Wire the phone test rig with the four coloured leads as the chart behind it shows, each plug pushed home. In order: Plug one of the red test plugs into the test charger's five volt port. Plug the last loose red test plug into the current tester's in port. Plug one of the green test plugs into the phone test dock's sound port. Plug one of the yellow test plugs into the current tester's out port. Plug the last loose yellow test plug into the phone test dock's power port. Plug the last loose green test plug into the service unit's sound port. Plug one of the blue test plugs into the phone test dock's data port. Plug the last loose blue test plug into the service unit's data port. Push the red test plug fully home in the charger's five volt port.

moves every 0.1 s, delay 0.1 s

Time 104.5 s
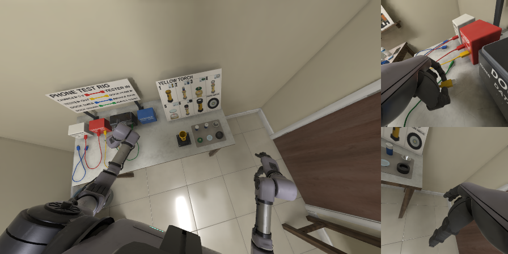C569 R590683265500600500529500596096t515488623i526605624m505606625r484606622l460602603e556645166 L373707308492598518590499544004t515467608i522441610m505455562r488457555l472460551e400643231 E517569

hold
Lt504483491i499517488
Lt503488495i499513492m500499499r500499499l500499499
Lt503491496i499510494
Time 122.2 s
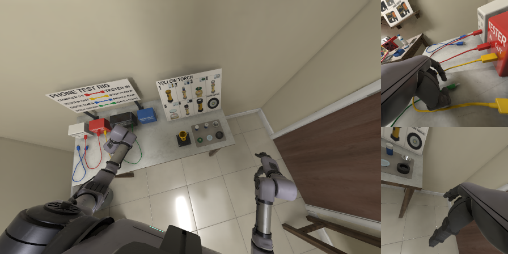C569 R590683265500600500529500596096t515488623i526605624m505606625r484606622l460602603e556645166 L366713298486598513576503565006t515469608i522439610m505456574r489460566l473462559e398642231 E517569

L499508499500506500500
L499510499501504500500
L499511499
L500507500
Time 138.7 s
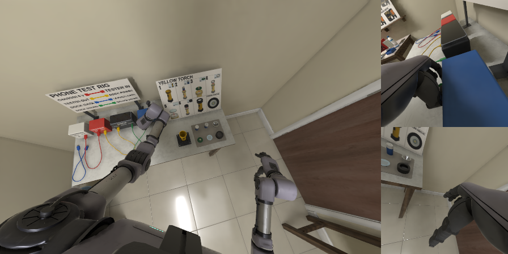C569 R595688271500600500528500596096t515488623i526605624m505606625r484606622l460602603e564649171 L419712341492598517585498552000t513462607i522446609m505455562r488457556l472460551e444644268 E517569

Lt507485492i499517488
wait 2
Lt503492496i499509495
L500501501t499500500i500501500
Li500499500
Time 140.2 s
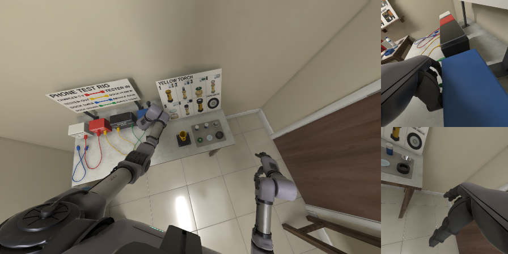C569 R590683265500600500529500596096t515488623i526605624m505606625r484606622l460602603e556645166 L414709337492598518587498549008t515470609i522437610m505456569r489460563l473462556e438640263 E517569

Lm500501504l500500502
hold
Ll500500501
hold
L500495498
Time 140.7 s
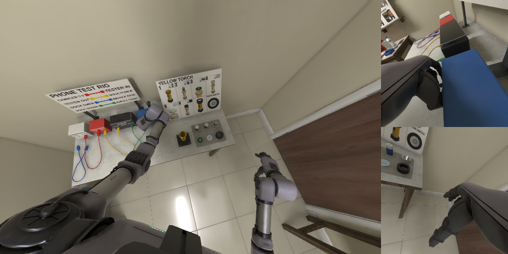C569 R590683265500600500529500596096t515488623i526605624m505606625r484606622l460602603e556645166 L414709337492598518587498549006t515468609i522438610m505457574r489460566l473462559e438640263 E517569

L501488494
L503484486
L507486476
L508490472
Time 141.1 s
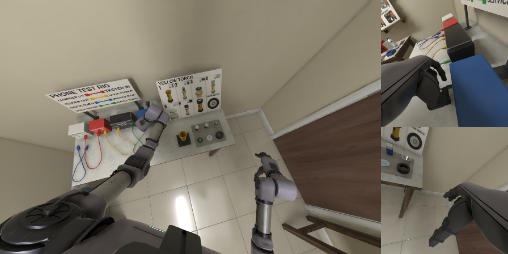C569 R590683265500600500529500596096t515488623i526605624m505606625r484606622l460602603e556645166 L415704333492598518587498549006t515468608i522438610m505457574r489460566l473462559e437642259 E517569

L506493476
L504496485
L501498494
hold
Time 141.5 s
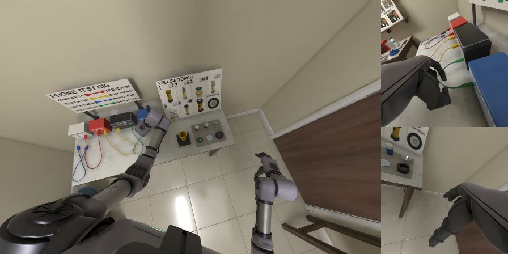C569 R590683265500600500529500596096t515488623i526605624m505606625r484606622l460602603e556645166 L417701325492598518587498549006t515468608i522438610m505457574r489460566l473462559e437646248 E517569

L500500500
hold
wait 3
L486500497t500503500i500497500
L471499492
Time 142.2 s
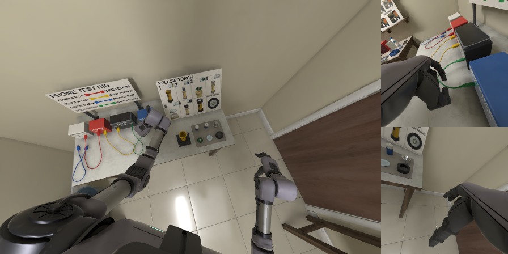C569 R590683265500600500529500596096t515488623i526605624m505606625r484606622l460602603e556645166 L417701325492598518587498549006t515468608i522438610m505457574r489460566l473462559e437646248 E517569

L457499488t500503500
L451499486500499501500
L448500486
L447500485
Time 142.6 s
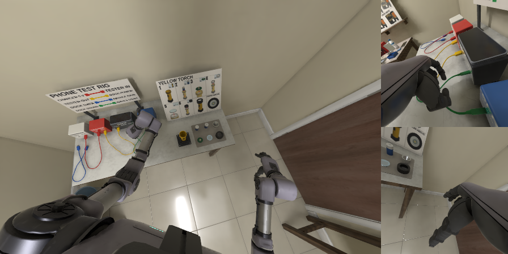C569 R596684263500600500529500596096t515488623i526605624m505606625r484606622l460602603e563645164 L407701317492598518587499550010t515471608i522435610m505457574r489460566l473462559e430648241 E517569

L447499485500499500500
L447499485
L446499485499499500500
L446499485
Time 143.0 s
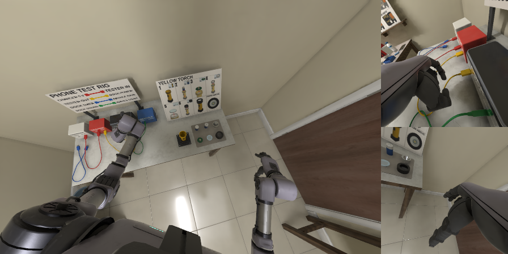C569 R590683265500600500529500596096t515488623i526605624m505606625r484606622l460602603e556645166 L379701314491598518586499551010t515472608i522435610m505457574r489460566l473462559e404644237 E517569

L448499486
L447499485500499501500
L448499485
L448499485
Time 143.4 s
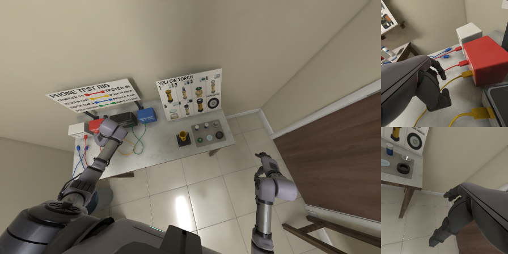C569 R589684265500600500529500596096t515488623i526605624m505606625r484606622l460602603e556645166 L356700307491598517586499552011t515472608i522435610m505457574r489460566l473462559e385635233 E517569

L447499485
L447499485500499500500
L448499486
L448499486500499501500
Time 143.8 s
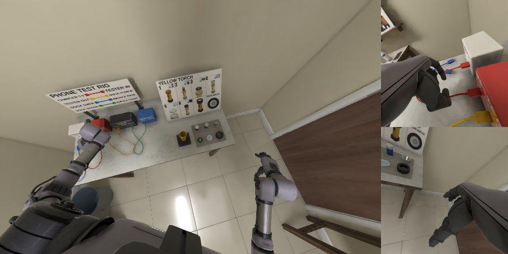C569 R590684265500600500529500596096t515488623i526605624m505606625r484606622l460602603e556645166 L333700301490598517585500552011t515472608i522435610m505457574r489460566l473462559e371623230 E517569

L447499485
L450501486
L456512488
L466523492500499501500
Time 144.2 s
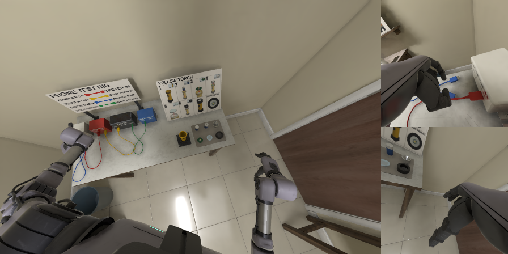C569 R589684265500600500529500596096t515488623i526605624m505606625r484606622l460602603e556645166 L311700295490598517585500553011t515472609i522435610m505457574r489460566l473462559e365616232 E517569

L482529496
L497527500
L502518501
L503508501499500500500
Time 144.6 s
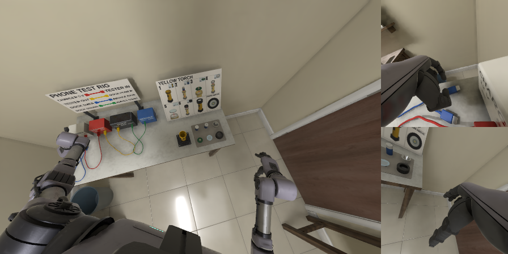C569 R590683265500600500529500596096t515488623i526605624m505606625r484606622l460602603e556645166 L301710293489598517584500554011t515472609i522435610m505457574r489460566l473462559e375624243 E517569

hold
L501500500
hold
hold
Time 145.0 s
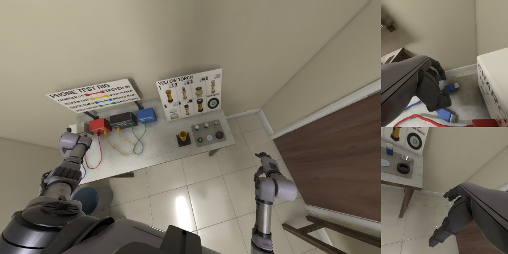C569 R590684265500600500529500596096t515488623i526605624m505606625r484606622l460602603e556645166 L302712293489598516584500554011t515472609i522435610m505457574r489460566l473462559e377625245 E517569

hold
L500507500
L499513500
L500513501501500501500
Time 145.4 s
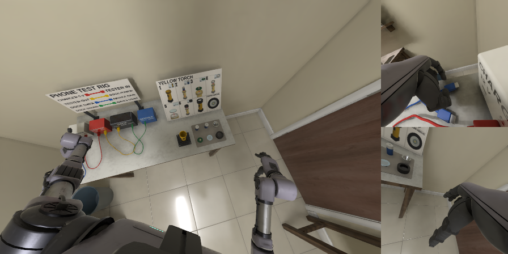C569 R596684263500600500529500596096t515488623i526605624m505606625r484606622l460602603e563645164 L308715289489598516584500554011t515472609i522435610m505457574r489460566l473462559e387627247 E517569

L501510501500500501500
L501506499
L502503501
L501502499500500500500
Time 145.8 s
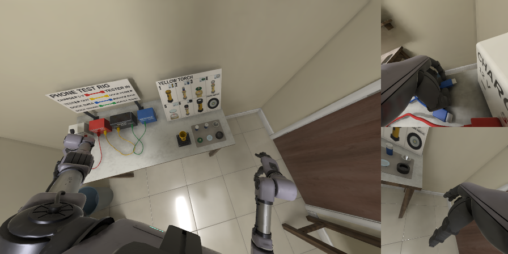C569 R590683265500600500529500596096t515488623i526605624m505606625r484606622l460602603e556645166 L302717293489598516584501554010t515471608i522435610m505457574r489460566l473462559e385625259 E517569

Lt500498501i500502500e500501499
Lt500494501i499505500
hold
Lt500496501i499505500
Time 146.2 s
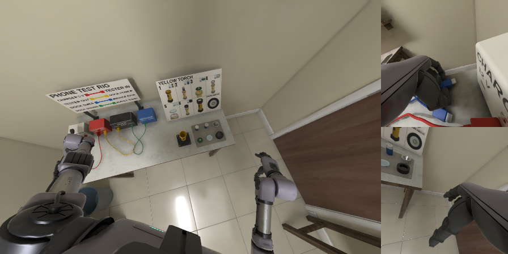C569 R590683265500600500529500596096t515488623i526605624m505606625r484606622l460602603e556645166 L302717293489598516584501554006t515469608i522439610m505457574r489460566l473462559e385625260 E517569

Lt501499499i500503498
Lt502490495i499511493m500500498r500500498l500500498
Lt503481490i499518487m500500497r500500497
L501501499t503479489i499519487m500500497l500500497
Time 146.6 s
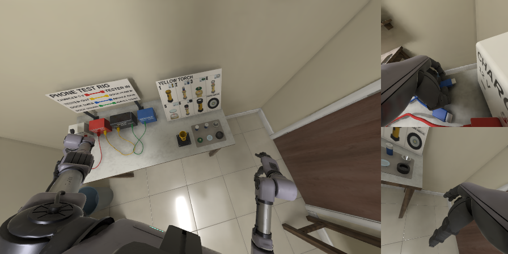C569 R590683265500600500529500596096t515488623i526605624m505606625r484606622l460602603e556645166 L302717293489598516584501554004t516467607i522441609m505457572r489460564l473462558e385625260 E517569

Lt503478489i498520487m500500497r500500497
L500500499i498521487m500500497r500500497l500500498e498501495
L499494500m500500497l500500498e486504472
L500488499i498521486m500500497r500500497l500500498e477502457
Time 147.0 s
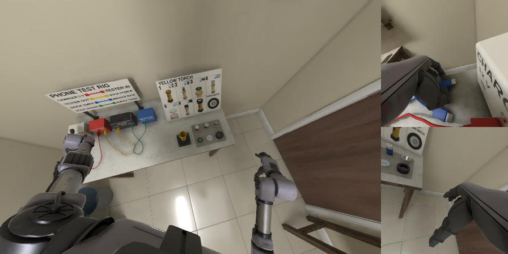C569 R590683265500600500529500596096t515488623i526605624m505606625r484606622l460602603e556645166 L302717293489598516584501554003t515467608i522441610m505457569r489460561l473462556e385626259 E517569

L500481498t504480489i499520486m500500497l500499498
L501470501t504479488i498521485m500500497r500499497l500499498
L508465503m500500497l500499498
L524471505500501499500l500499498
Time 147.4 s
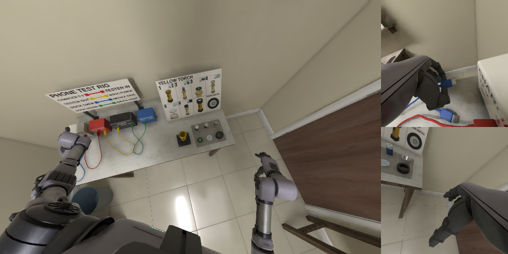C569 R590683265500600500529500596096t515488623i526605624m505606625r484606622l460602603e556645166 L302707293488598516584501554003t514467608i522441610m505457565r488459558l473461553e374624241 E517569

L539483508500502499500m500499498r500499499
L548493511500502499500
L550498512500502499500
L552500512500502499500
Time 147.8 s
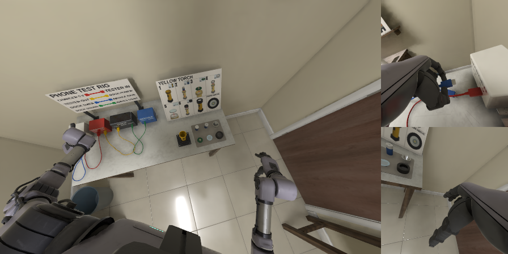C569 R590683265500600500529500596096t515488623i526605624m505606625r484606622l460602603e556645166 L318701297489598517586501552003t514467608i522441610m505456563r488458556l472460552e366617231 E517569

L550500512500502499500
L551500512500502499500
L551500512500502499500
L550501511500502499500
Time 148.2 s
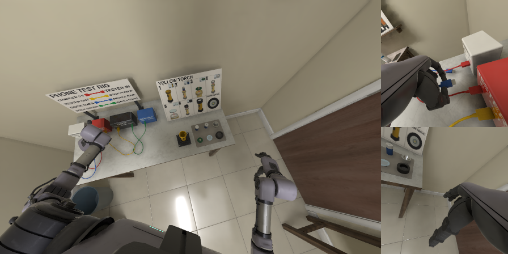C569 R590683265500600500529500596096t515488623i526605624m505606625r484606622l460602603e556645166 L342700302490598517587500549003t514467608i522441610m505456563r488458556l472460551e375627229 E517569

L551501512500502499500
L551501512500502500500
L550500512500502500500
L549500512500502500500
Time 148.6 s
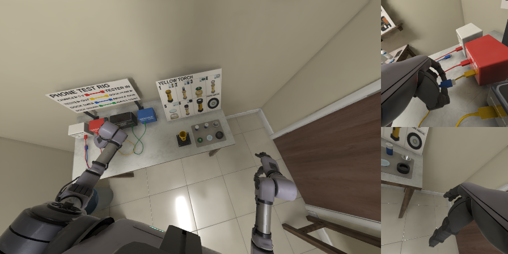C569 R590683265500600500529500596096t515488623i526605624m505606625r484606622l460602603e556645166 L361701306491598517588500547003t514467608i522441610m505456563r488458556l472460551e386635229 E517569

L548502512500502499500t505479488m500499500r500499499l500499499
L545508510500502499500t505481490i499519487
L537513508500502500500t505486493i499515490m500499499r500499499
L521519505t504491496i499510494r500499499l500499499
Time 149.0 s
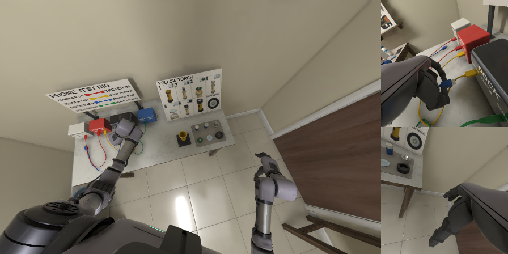C569 R590683265500600500529500596096t515488623i526605624m505606625r484606622l460602603e556645166 L381703311492598517590500544004t514467608i522441610m505455563r488457555l472460551e403644232 E517569

L507519502
L500512500t503490495
Lr500500501l500501501
Lt502491496
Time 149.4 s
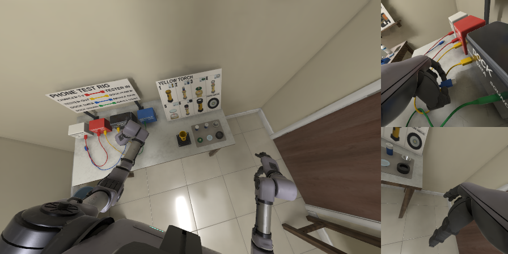C569 R590683265500600500529500596096t515488623i526605624m505606625r484606622l460602603e556645166 L385709312492598517590500544004t515467608i522441610m505454562r488456555l472459550e411646234 E517569

hold
Lm500501501
hold
hold
L498499508
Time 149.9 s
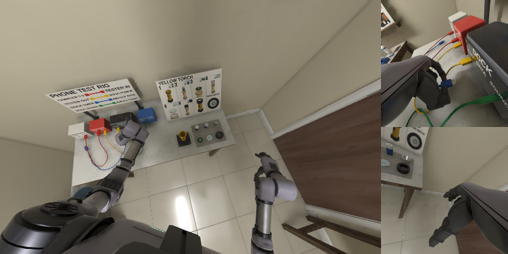C569 R590683265500600500529500596096t515488623i526605624m505606625r484606622l460602603e556645166 L384709312492598518590500544004t515467608i522441610m505455563r488456556l472460551e410646234 E517569

L496499517499500501500
L495499522499500502500
L495499522499499502500
L496499518
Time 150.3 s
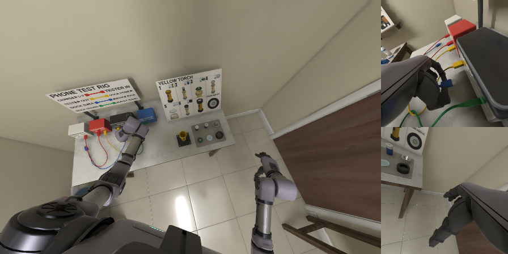C569 R590683265500600500529500596096t515488623i526605624m505606625r484606622l460602603e556645166 L382708320490598516590502544004t515467608i522441610m505455563r488456556l472460551e413645243 E517569

L497499513
L499500506
hold
hold
